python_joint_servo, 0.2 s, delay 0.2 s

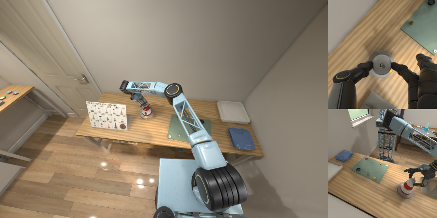R joints -13 88 71 58 82 -94 43, 796 440 237, 21 -42 -88, -88 -47 1, 45, tips 0 -36 176, 30 98 175, 0 32 178, -30 95 177. Torso joints 745. Camera 16 206 1090, 63 2 -78, 3 -100 0
arm.servo_j([-0.227, 1.529, 1.235, 1.014, 1.432, -1.648, 0.745])
arm.gripper.move(0.045)
arm.move_thumb(0.000, -0.036, 0.176)
arm.move_index(0.030, 0.098, 0.175)
arm.move_middle(0.000, 0.032, 0.178)
arm.move_ring(-0.030, 0.095, 0.177)
torso.move(0.745)

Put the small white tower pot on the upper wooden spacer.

arm.servo_j([-0.225, 1.531, 1.233, 1.020, 1.429, -1.643, 0.742])
arm.gripper.move(0.044)
arm.move_thumb(0.000, -0.037, 0.176)
arm.move_index(0.030, 0.098, 0.176)
